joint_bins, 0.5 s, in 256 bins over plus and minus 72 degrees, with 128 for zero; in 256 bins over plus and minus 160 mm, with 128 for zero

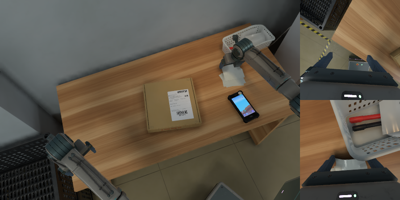R joints 19 39 65 31 -76 23, 581 -632 769, 19 -14 -97, -61 -79 -1, 97. L joints 48 0 68 0 -115 0, 725 239 955, 0 0 -100, 0 -100 0, 110. Torso joints 791. Camera 312 163 1904, 36 -28 -89, -74 -67 -9

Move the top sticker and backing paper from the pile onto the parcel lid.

128 128 127 127 129 128 225 128 128 128 128 128 128 255 128
